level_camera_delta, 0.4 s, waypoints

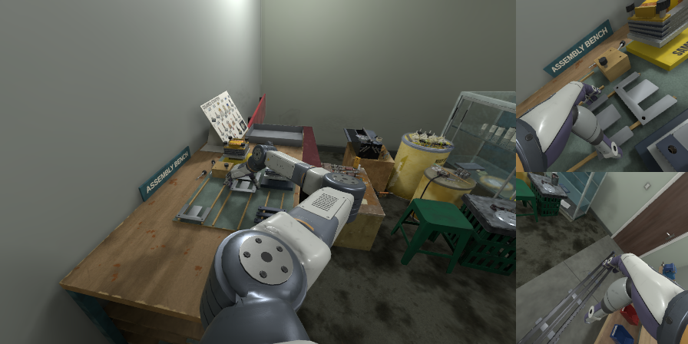R 570 281 -20, 0 100 0, 99 0 12, 96, tips 15 -12 123, 21 106 124, 4 106 125, -13 107 122, -28 104 102. L -66 525 756, 1 98 17, 93 6 -35, 96, tips 17 22 118, 21 -108 123, 4 -96 124, -13 -93 123, -28 -110 99. Base. Head 83 31. Camera 557, 0 52 85, 100 0 0

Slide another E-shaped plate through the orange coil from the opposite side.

R500500499 L531440499500500500498t498496501i500496498m500505500r501505501l500500500 B500500500
